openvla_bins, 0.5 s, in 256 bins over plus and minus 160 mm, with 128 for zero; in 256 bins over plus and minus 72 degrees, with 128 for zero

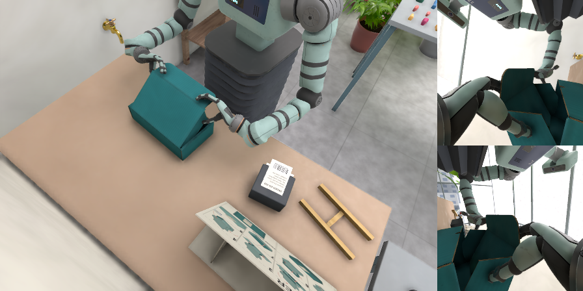R -230 -260 943, 24 96 -14, 65 -27 -71, 74, tips 14 -4 105, 18 83 105, 4 83 105. L -57 -124 874, -94 4 33, 17 90 39, 75, tips 13 4 104, 18 -83 105, 4 -83 105. Base. Camera 1645, 6 -51 -86

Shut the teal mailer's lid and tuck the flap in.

125 126 134 126 126 129 232 127 127 128 128 127 129 128 128 128 133 131 131 125 125 129 229 127 129 129 129 129 128 128 128 128 128 128 128
